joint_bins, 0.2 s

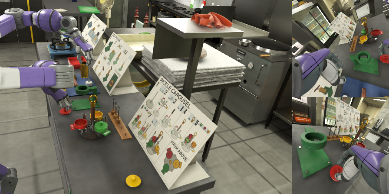R joints 108 -3 -110 108 -121 111 -6, 397 57 40, 24 11 -97, 56 -83 5, 30, tips 15 25 124, 24 69 125, 6 69 125, -10 40 66. L joints 127 62 -99 97 107 -56 -16, 538 222 202, 0 0 -100, -66 75 -1, 33, tips 15 -23 124, 24 -70 125, 6 -70 125, -10 -40 66. Torso joints 452. Base. Camera 250 -1068 748, 41 77 -49, 90 -42 11

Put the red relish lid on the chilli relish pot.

120 130 130 127 119 132 125 79 128 128 128 128 128 128 128 128 128 128 128 128 129 128 128 128 128 127 128 87 128 128 128 128 128 128 128 128 128 128 128 128 127 128 128 128
